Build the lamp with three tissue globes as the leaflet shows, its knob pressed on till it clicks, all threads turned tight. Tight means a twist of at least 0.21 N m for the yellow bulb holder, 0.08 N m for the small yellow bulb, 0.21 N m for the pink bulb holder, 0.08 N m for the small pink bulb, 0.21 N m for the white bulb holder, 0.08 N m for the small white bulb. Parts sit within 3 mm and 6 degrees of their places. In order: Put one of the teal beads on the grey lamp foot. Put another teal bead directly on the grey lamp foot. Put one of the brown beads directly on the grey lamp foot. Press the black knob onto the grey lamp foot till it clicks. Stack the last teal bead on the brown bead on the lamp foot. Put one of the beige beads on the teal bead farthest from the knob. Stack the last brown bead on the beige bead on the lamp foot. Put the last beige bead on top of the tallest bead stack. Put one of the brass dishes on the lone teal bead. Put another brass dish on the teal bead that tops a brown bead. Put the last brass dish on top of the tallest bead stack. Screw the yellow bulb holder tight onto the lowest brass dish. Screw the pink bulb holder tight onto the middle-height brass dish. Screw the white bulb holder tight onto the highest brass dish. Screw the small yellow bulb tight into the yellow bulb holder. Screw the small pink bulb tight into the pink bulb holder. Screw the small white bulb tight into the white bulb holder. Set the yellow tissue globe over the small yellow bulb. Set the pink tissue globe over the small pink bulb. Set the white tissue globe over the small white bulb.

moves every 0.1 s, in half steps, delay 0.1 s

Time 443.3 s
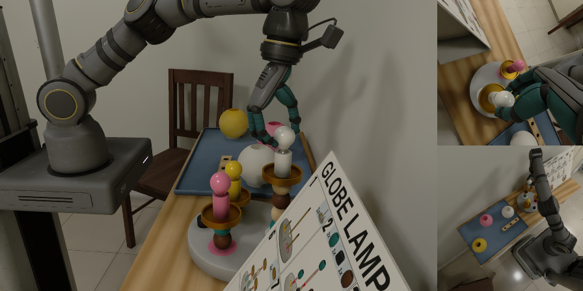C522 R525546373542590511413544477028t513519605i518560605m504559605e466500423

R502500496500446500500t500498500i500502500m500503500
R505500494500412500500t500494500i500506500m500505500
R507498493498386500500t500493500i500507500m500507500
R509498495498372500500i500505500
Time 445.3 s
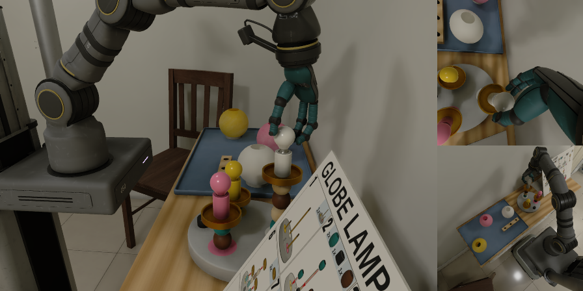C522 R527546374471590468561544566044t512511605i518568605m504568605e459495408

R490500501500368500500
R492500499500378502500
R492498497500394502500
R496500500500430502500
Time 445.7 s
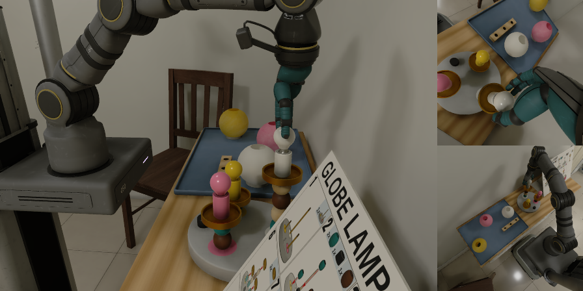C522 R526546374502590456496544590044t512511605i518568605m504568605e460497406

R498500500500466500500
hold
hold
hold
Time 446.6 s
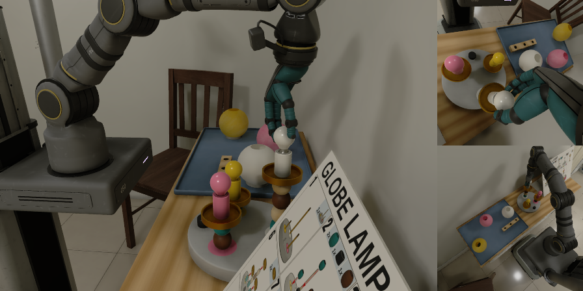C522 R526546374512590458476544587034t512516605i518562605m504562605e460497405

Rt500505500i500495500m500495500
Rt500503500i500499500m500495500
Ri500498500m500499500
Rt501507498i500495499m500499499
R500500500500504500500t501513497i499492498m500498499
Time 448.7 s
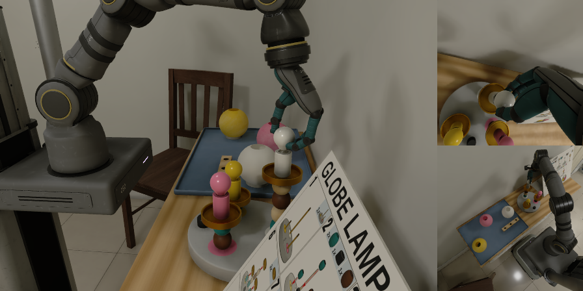C522 R526546373470590532562544434025t512520605i518558606m503557605e457492416

R492500497500634502500e519514532
R492500499500636502500
R492498499500636500500
R492498501500636500500
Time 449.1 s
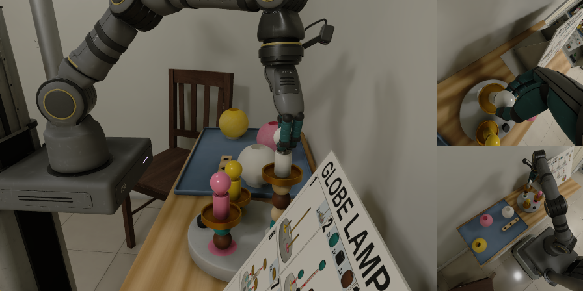C522 R526546373508590543483544412025t512520605i518558606m503557605e461494423

R492498503500634500500
R493500505500632502500
R493500505500624502500
R495500506500606500500
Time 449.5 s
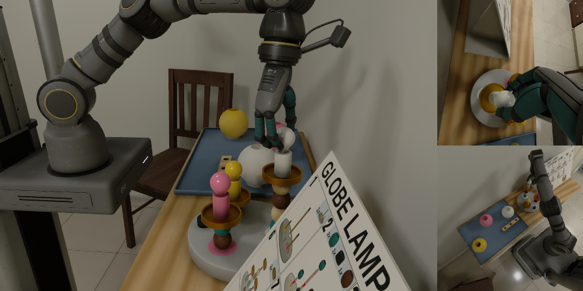C522 R526546373537590523424544452025t512520605i518559606m503558605e464498424

R498498504500570500500
hold
hold
hold
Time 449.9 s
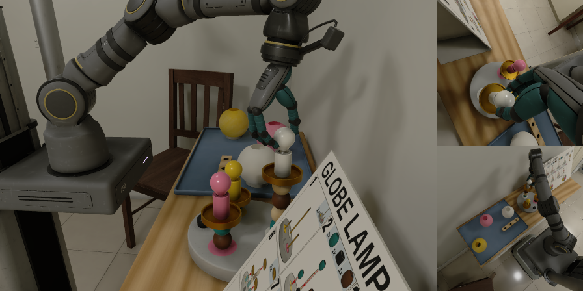C522 R526546373542590511413544477025t512520605i518559606m503558605e466500423

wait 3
R498498500
hold
hold
Rt502511497i499492498m501496499
Rt501504499i500497499m500499499
Rt500499500i500501500m500501500
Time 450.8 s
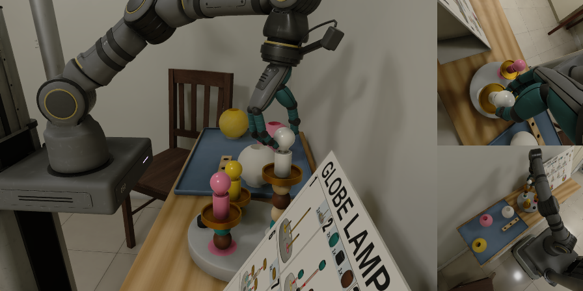C522 R526546373542590511413544477026t512520605i518559606m503558605e466500423

R498496500500496500500t500499500i500501500m500501500
R500498498500476500500t500499500i500502500m500502500
R502498496500448500500t500498500i500502500m500503500
R505500492500412500500t500494500i500505500m500506500e489488505
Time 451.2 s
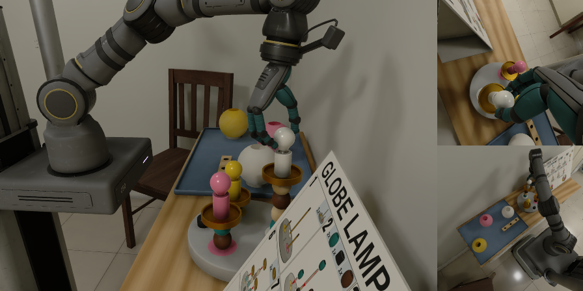C522 R526546373540590517417544465031t512518605i518561606m503560605e465499424

R507498493500386500500t500492500i500507500m500508500e485484504
R509500495500372500500t500494500m500506500
R509498495500366500500t501497500
R508500497500366500500
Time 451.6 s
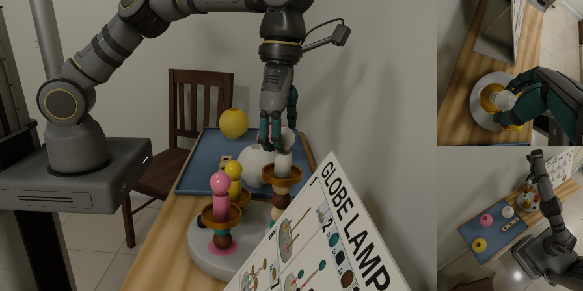C522 R526546373518590540462544418045t512511605i518568606m503568605e462496423

R508498499498364500500i500500499
R510500501500364500500
R510498503500364500500
R508500503500366500500
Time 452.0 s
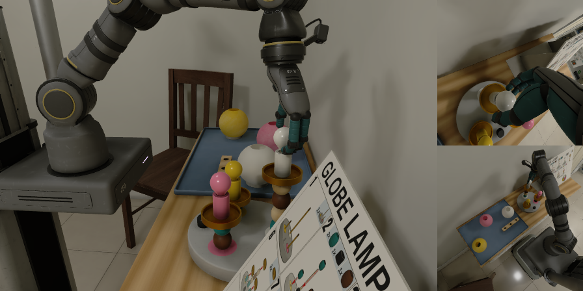C522 R527546373482590540536544418045t513510605i518568605m503568605e459492419

R505498507500366498500
R505498507500366498500
R503498508500366498500
R501500508500364500500
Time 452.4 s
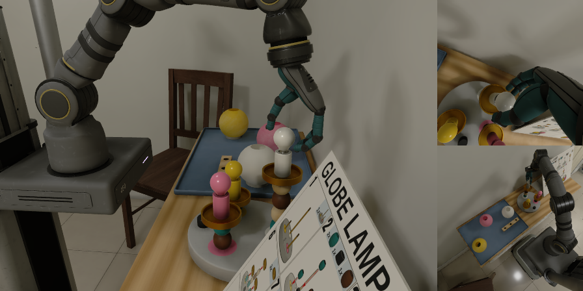C522 R527546373459590514585543471045t513510605i518568605m503568605e457492414

R499500508500364500500
R497500508500364500500e511514477
R495500506500366500500
R493500505500366500500
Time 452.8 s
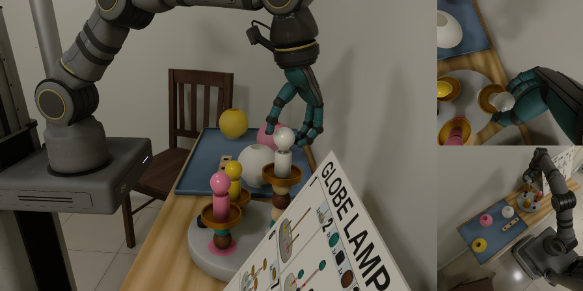C522 R527546374460590483583543536045t513510605i518568605m503568605e457493410

R492500503500366500500
R492500501500364500500
R492500501500366500500
R492500499500376502500
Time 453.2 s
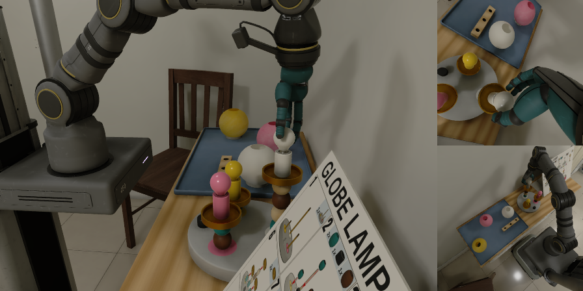C522 R526546374491590457520544588045t513510605i518568605m503568605e459496406

R492498499500394502500
R494498497500432500500
R498500498500468500500
R500500500500490500500
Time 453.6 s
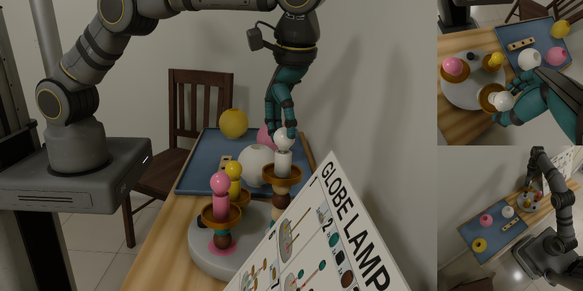C522 R526546374511590458477543587045t513510605i518568605m503568605e459496405

hold
hold
R500500500t500503499i500497500m500497500
R500502500t500505499i500495500m500495500
Rt500505500
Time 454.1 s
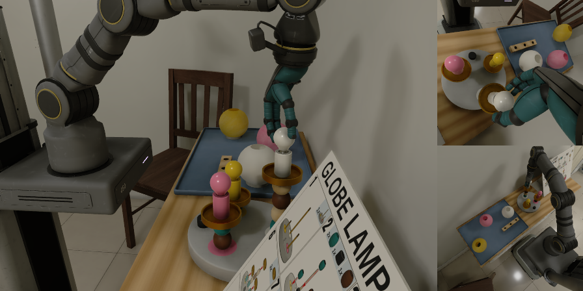C522 R526546374512590458475544587042t513512604i518566605m503566605e460497405

Rt500504500i500495500m500495500
Rt500504500m500495500
Rt500504500i500496500m500495500
Ri500496500m500495500
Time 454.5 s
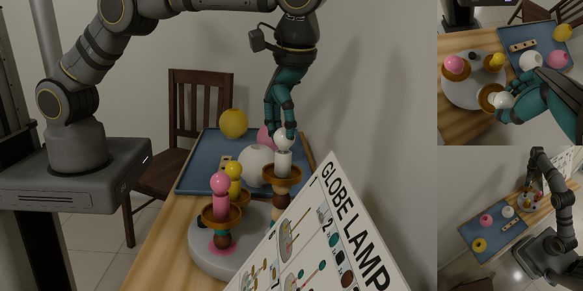C522 R526547374512590458475544587031t513517604i518561605m503560605e460496405

Rt500499500m500495500
Ri500501500m500495500
R500500498500504500500t500505499i500499500m500499499
R502500498500526500500t500512498i499496499m501499499
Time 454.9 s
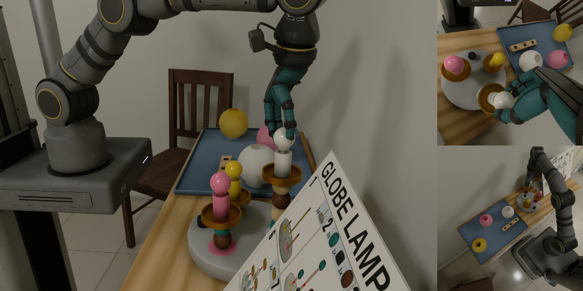C522 R526547374512590458476544587028t513517604i518559605m503556606e460496405

R504500498500554500500t500508499
R506500499500588500500t500505499i500497499m500497499
R508500499500614500500t501506499i500496499
R508500497500630500500t501508498i500495499m500496498
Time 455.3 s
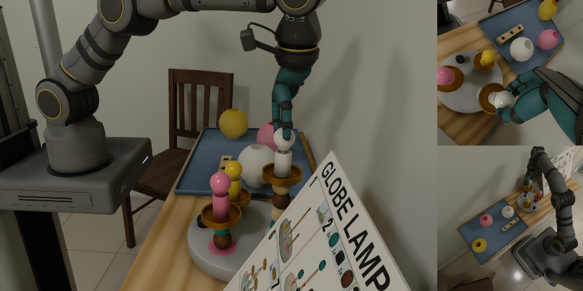C522 R526547374492590457517544588027t512519604i518559605m503557605e459496406

R509500495500634500500t502510498
R507498493500634498500t502511498i499494499m500495499e493486523
R505498492500634498500t502512498i499493499
R503498492500636498500
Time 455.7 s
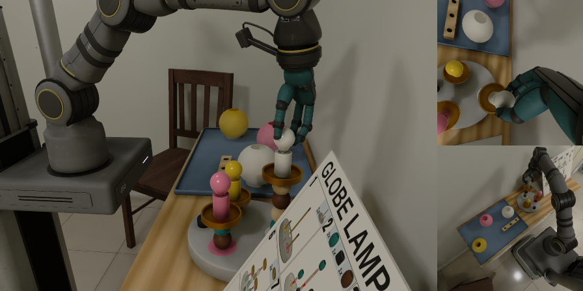C522 R526547373463590477577544547026t513519604i518559605m503557605e458494409

R503500490500636498500
R501500490500636500500i500492498m501495498
R499500492500634500500
R497500492500634500500
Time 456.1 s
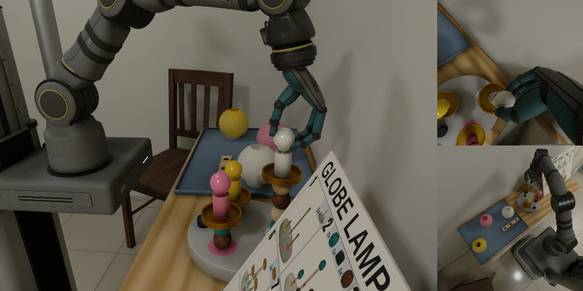C522 R527547373457590508588544483026t513519604i518558605m503557605e457492412

R495500493500636498500
R493500493500636500500
R492500495500636500500e512508536
R492500497500634500500
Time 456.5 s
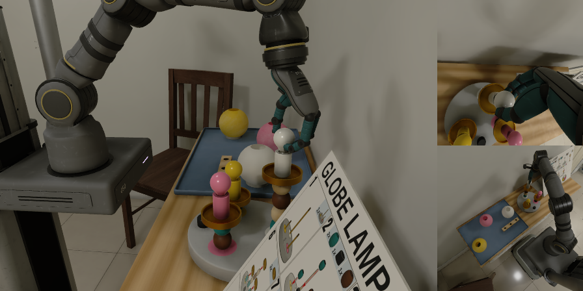C522 R526547372478590538546544423026t513520604i518558605m503557605e457492418

R492498501500634500500
R492500501500634500500
R492500503500636502500
R491500505500636502500
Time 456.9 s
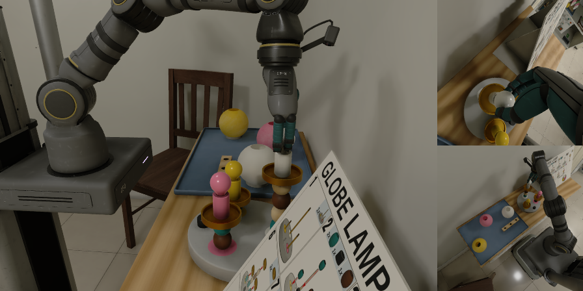C522 R526547372518590540465544417026t513520604i518558605m503557605e461495423

R493500507500634502500
R495500508500624500500
R497500508500606500500
R498500504500570500500
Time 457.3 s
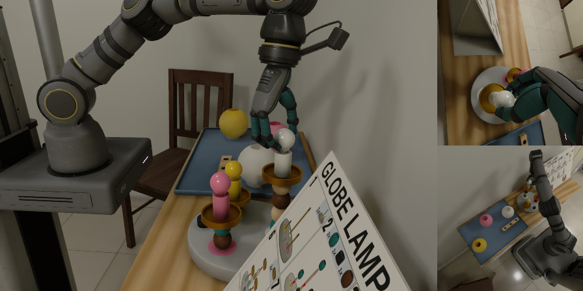C522 R526547373541590516417544465025t513520604i518559605m503557605e465499424

hold
R500498500
hold
hold
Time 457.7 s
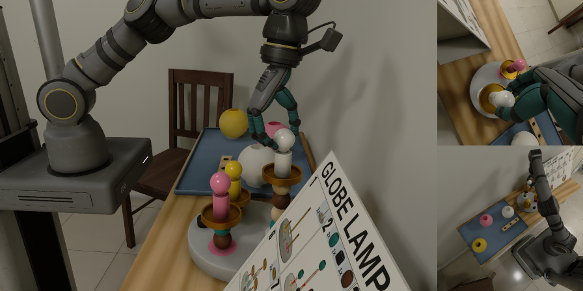C522 R525547373542590510413544477026t513520604i518559605m503557605e465499424

Rt501508498i500494499m500496499
Rt500503500i500498500m500499500
Rt500499500i500501500m500501500
R500500500502496500500t500499500i500501500m500501500
R500500498502476500500t500498500i500502500m500502500
R502500496500450500500t500498500i500502500m500502500e497496506
R505500494500416500500t500495500i500505500m500507500
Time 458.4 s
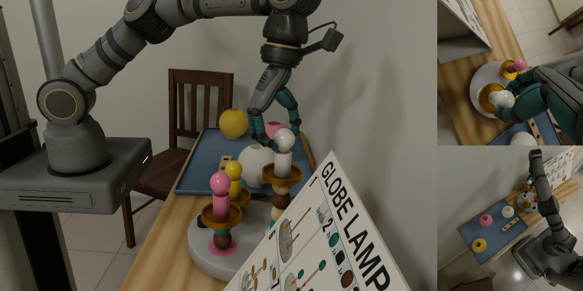C522 R526547373542590513414544474029t513518605i518561605m503559606e465499424

R507500495500392500500t500494500i499506500m500508500
R507498493500376500500
R509498495498372500500
R508500497498372500500
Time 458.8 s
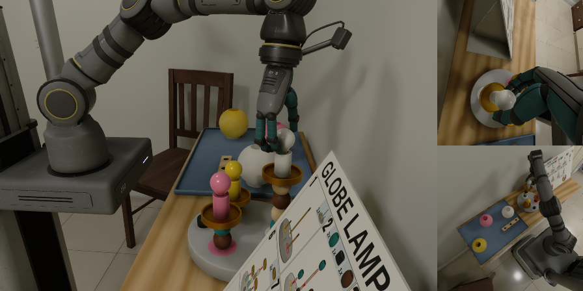C522 R526547373524590537451544425042t513512605i518567605m503567606e462496423

R508500499500372500500
R508500501500370500500
R508498503500370500500
R508498505500372500500
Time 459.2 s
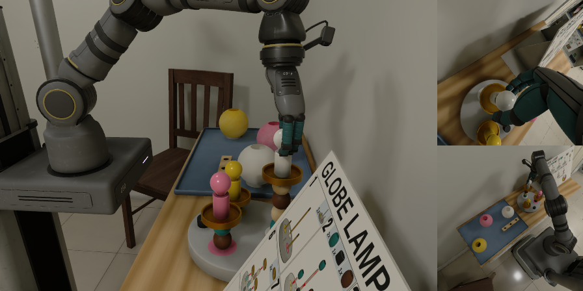C522 R527547373490590543520544412043t513512605i517567605m503568606e459492420

R508498505500372500500
R506498505500372498500
R503500506500370498500e497502475
R501500508500370500500
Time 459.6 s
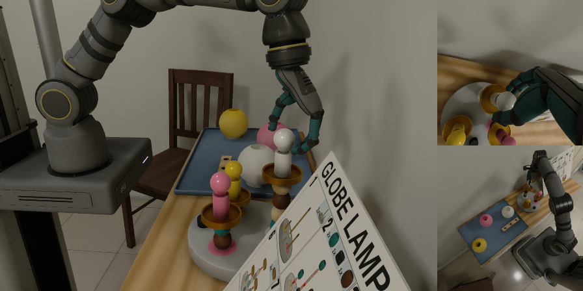C522 R527547374463590523577543453043t513512605i517567605m503568606e457492415

R501500508500370500500
R499500508500372500500
R495500506500372500500
R495500508500372500500
